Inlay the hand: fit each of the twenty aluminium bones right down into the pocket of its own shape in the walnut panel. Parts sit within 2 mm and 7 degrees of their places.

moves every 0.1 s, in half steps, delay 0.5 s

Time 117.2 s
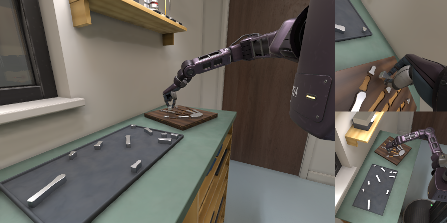C515 R502545446505599515404501529003t512526605i514548606m505536558r492534552l482534547e583482421

R562526542500462502500
R542526526502474500500
R523516514502484500500t502506499
R511508504
R504504499
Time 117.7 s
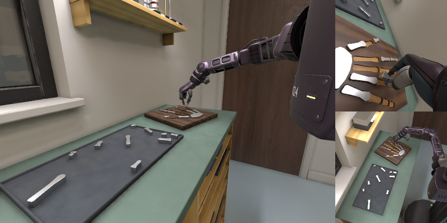C515 R523547466498599516401501486003t512526605i514548606m505536558r492534552l482534547e593486420

hold
hold
R502498498500498500500
hold
hold
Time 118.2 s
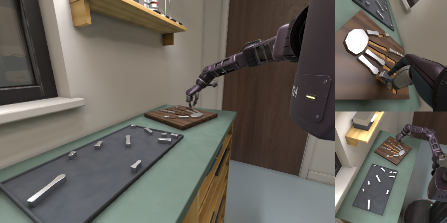C515 R531552472495599516405500470003t513526605i514548606m505536558r492534552l482534547e588488421

R499498496
hold
hold
hold
R498506498500498502500t500505499i501493498
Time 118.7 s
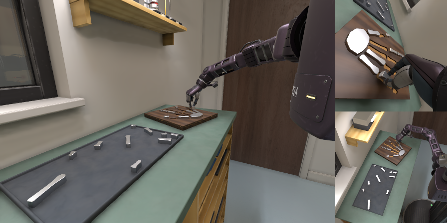C515 R531552472495599516405500469003t514526605i514548606m505536558r492534552l482534547e588488421

R498514498502496502500
R497516496
R497514496
R499510496
R500506498
R502502498
hold
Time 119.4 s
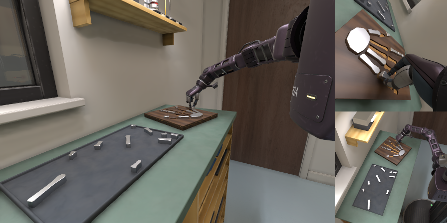C515 R531553472494598516405499468003t513526605i514547606m505536558r492534552l482534547e587489421

hold
hold
hold
R500500498t500503499i500497499
Rt500499500i500499500
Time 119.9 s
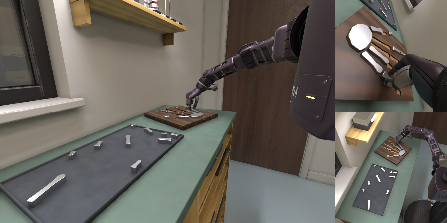C515 R531556472494598517405499467003t513526605i514547606m505536558r492534552l482534547e586490421

Rt500498500i500502500
Rt500496500i500504500
R499498496t500491500i499512499m500500501r500500501l500500501
R501494496t500491499i499519498m500500502r500500502
R501484496t500494500i499519497m500500503l500499502
R499476496t500500499i500507497r500500502l501499502
